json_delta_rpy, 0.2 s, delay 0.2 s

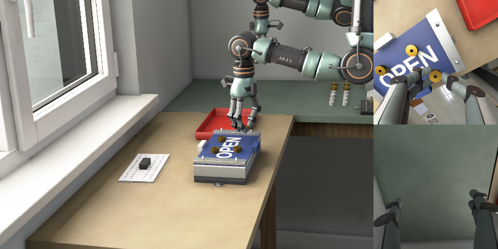R 436 -386 159, 0 0 -100, 0 100 0, 126, tips 0 -75 146, 12 74 147, -12 74 147. L 383 292 100, 0 0 -100, -56 -83 0, 15, tips 0 18 145, 12 -15 146, -12 -13 146. Base. Camera 71 1970 664, 27 -91 -31, -96 -26 -5

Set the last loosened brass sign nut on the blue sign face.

{"left": {"position": {"x": 2.1, "y": 10.6, "z": -6.8}, "rotation": {"roll": -0.1, "pitch": 0.2, "yaw": -22.5}, "grip": 0.00}}
